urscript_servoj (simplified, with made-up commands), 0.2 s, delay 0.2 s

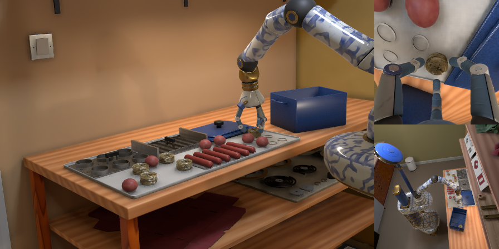R joints -16 50 -26 84 15 50 3, 602 -41 39, 0 -15 -99, 97 -24 4, 58, tips 0 -36 147, 33 19 147, -32 18 147. Torso joints 580. Base. Camera -545 1321 505, 72 -65 -25, -67 -74 -4
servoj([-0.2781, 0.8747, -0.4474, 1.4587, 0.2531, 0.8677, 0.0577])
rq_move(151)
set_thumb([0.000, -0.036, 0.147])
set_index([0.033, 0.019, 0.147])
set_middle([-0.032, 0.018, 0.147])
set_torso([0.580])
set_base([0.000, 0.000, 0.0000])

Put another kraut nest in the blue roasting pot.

servoj([-0.2738, 0.8925, -0.4395, 1.4620, 0.2584, 0.8436, 0.0574])
rq_move(177)
set_thumb([0.000, -0.031, 0.147])
set_index([0.028, 0.017, 0.147])
set_middle([-0.023, 0.013, 0.147])
set_base([0.000, 0.000, 0.0001])
